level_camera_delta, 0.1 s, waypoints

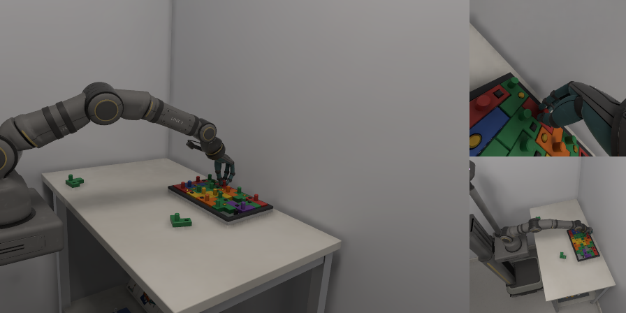R -11 393 1186, -1 100 3, 74 -2 67, 6, tips 12 31 105, 20 48 106, 5 51 106. Base. Camera 435, 2 25 97, 100 -7 0

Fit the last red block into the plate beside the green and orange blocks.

R500498500500500500504t500497500i500502500m500502500 B500501500
